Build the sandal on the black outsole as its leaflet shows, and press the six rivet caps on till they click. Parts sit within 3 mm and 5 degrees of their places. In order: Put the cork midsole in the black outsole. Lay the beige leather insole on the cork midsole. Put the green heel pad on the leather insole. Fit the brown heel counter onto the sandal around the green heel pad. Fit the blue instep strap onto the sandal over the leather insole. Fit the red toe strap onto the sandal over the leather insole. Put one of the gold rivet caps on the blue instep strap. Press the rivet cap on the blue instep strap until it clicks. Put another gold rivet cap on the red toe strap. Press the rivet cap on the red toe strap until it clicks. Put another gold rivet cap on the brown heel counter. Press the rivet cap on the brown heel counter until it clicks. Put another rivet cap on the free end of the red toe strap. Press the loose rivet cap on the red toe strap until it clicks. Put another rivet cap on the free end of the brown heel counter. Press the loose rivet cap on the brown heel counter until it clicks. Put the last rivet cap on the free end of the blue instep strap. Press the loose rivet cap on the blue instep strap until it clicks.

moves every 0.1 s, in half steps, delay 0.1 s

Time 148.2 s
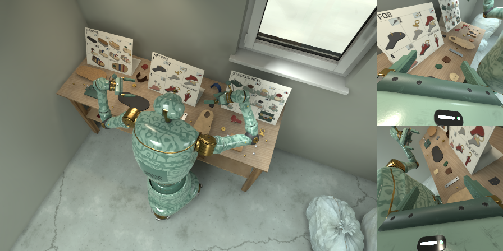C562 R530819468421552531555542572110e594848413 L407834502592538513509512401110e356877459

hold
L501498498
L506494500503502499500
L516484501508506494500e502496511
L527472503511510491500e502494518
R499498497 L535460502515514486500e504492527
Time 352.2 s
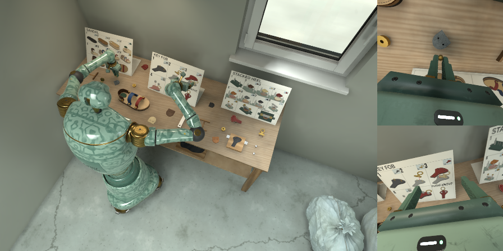C562 R492819505532557575592500461099e508812404 L355886575499600499410500543011e308828520

L600492454
L597492446501500498500
L593490439
L587492432
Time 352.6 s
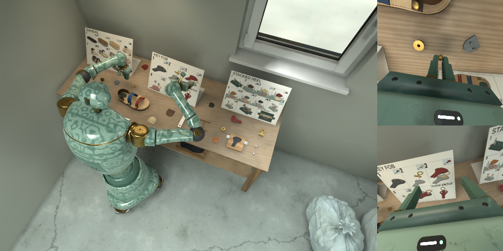C562 R492819505532557575592500461099e508812404 L378884564500600500410500543011e322827521

L584492427
L585492425
L577492429
L549494456
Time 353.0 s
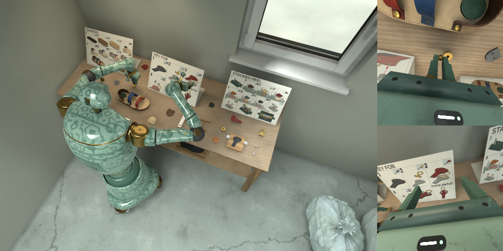C562 R492819505532557575592500461099e508812404 L397883550500600500410500543011e332827520

L517496482
hold
hold
L487510476500502500500
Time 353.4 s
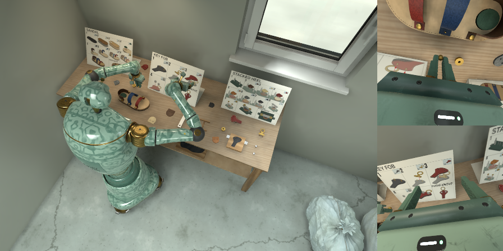C562 R492819505532557576592500461099e508812404 L401882546500600500410500543011e334827520

L476520454
L472524446502502501500
L474524453500502500500
L483524469
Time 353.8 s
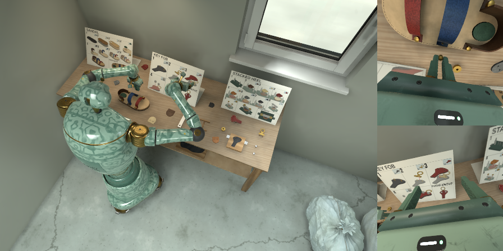C562 R492819505532557576592500461099e508812404 L397885538500600501410500544011e328829520

L492520487
L499516497
L500512500
L501510498
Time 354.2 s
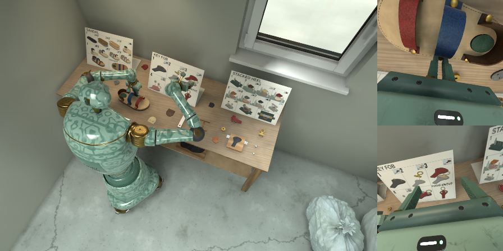C562 R492819505532557576592500461099e508812404 L395890535500600500411500545011e325832520

L498508499
L498504499
hold
hold
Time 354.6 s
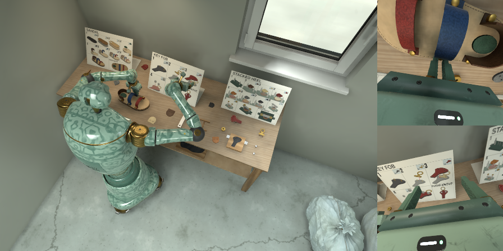C562 R492819505532557576592500461099e508812404 L395892534500600500411500545011e325832519

hold
L500500500502500501511
hold
hold
L500500500
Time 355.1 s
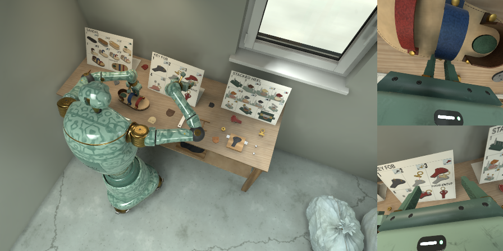C562 R492819505532557576592500461099e508812404 L395892535500600501411499545022e325832519

L500496500
L498486499
L499478497
L498482499
L500492500
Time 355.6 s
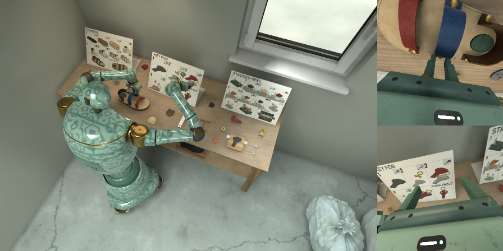C562 R492819505532557576592500461099e508812404 L395889534500600501411500545022e325831520

hold
L501500498500500500478
hold
hold
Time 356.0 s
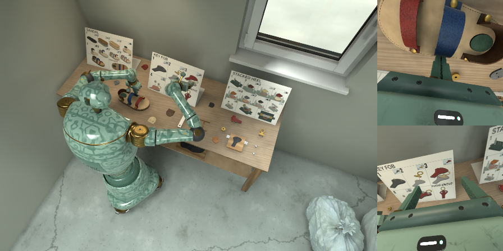C562 R492819505532557576592500461099e508812404 L395889534500600501411499545000e325831520

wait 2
L498504499
L498510499
L500516500
L500516500
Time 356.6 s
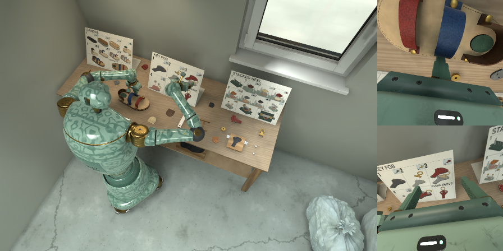C562 R492819505532557576592500461099e508812404 L395890534500600501411500545000e325831520

L500522500
L500528500
hold
L498526499
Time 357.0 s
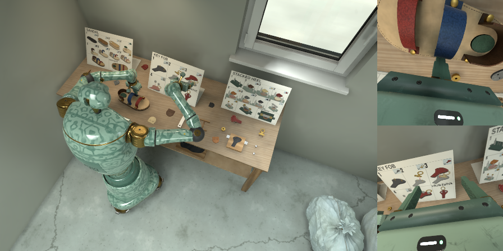C562 R492819504532557576592500461099e508812404 L395890535500600501411500545000e325832520

L498508499
L498492499500500500522
L500488500500500500500
hold
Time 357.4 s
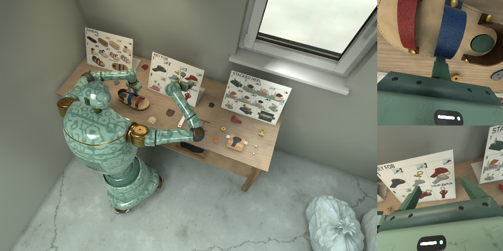C562 R492820505532558575592500461099e508813404 L395890535499600500411499545020e325831520

L501494498
L500500500
L500510500
L499518497
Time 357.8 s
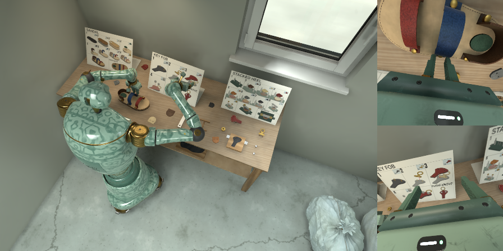C562 R492819505532557576592500461099e508812404 L395889535500600501411499545022e325831520

L499516497
hold
L500502500
hold
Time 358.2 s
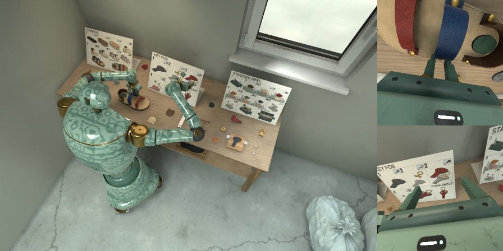C562 R492819505532557576592500461099e508812404 L395892534499600501411499545022e325832519

L500500500500500500478
hold
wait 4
L498496499
L498492499
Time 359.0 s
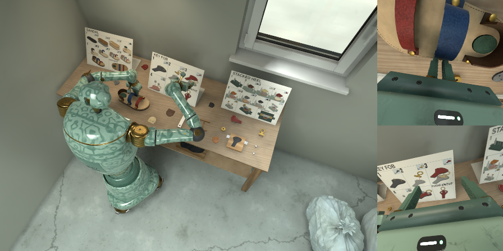C562 R492819505532557576592500461099e508812404 L395892535499600501411499545011e325832519

hold
hold
hold
L500500500
L500504500500500500513
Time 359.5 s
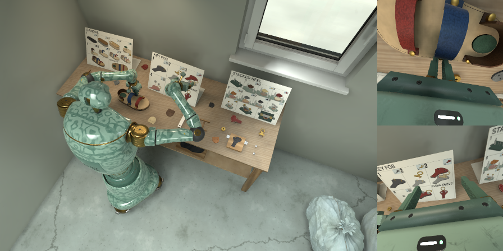C562 R492819505532557576592500461099e508812404 L395891535500600501411499545011e325832520

hold
hold
hold
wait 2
L499476497
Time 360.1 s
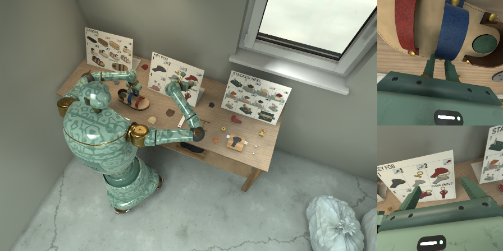C562 R492819505532557576592500461099e508812404 L395892535499600501411499545024e325832519

L499450497498504499500
L496424492497512503500
L493412485494522504500
L490402480494528506500
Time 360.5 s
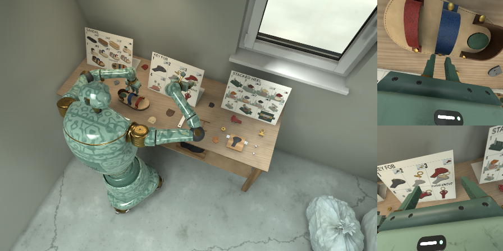C562 R492819505532557576592500461099e508812404 L394881533499600499413499550024e324824522

L488400479492532506506
L488404475491532508500
L485412470491532508521
L479430457491534508500
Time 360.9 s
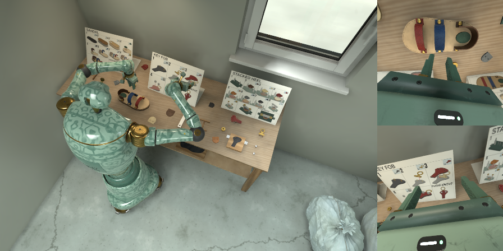C562 R492819505532557576592500461099e508812404 L392861528494600495427499568044e324810524

L471448443491534508515e493464502
L464472426493532508500e489478501
L463492417495528509500e487490500
L466522427496520507500
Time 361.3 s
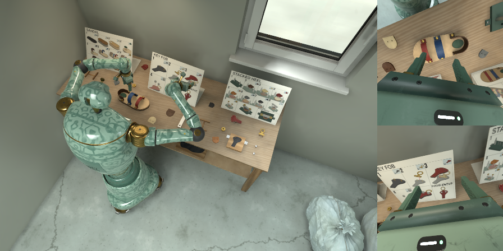C562 R492819505532557576592500461099e508812404 L386852515487599492445499583066e322805524

L476542447496514505500
L488534473
L495512490497502501500
L499500497
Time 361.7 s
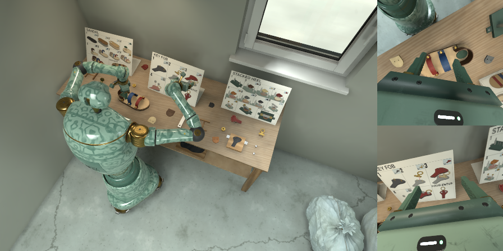C562 R492819505532557575592500461099e508812403 L382858506484598492452499588066e321809524

hold
hold
hold
hold
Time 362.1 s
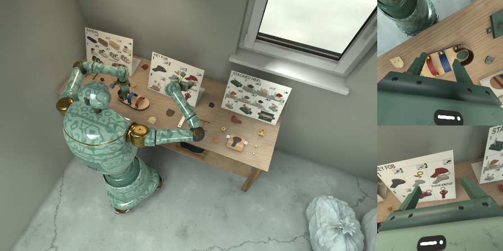C562 R492819505532557576592500461099e508812403 L382858506484598491452500588066e321809524

hold
hold
hold
hold
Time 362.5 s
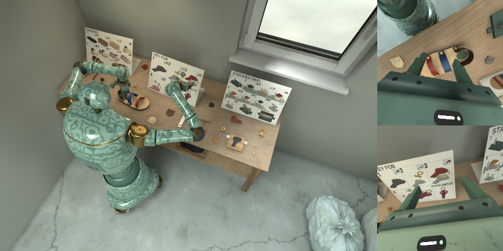C562 R492819505532557576592500461099e508812403 L382858506484598491452500588066e321809524

hold
hold
hold
hold
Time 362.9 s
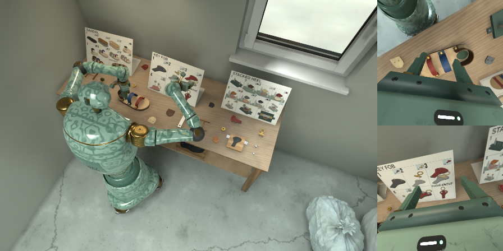C562 R492819505532557576592500461099e508812403 L382858506484598491452500588066e321809524

done
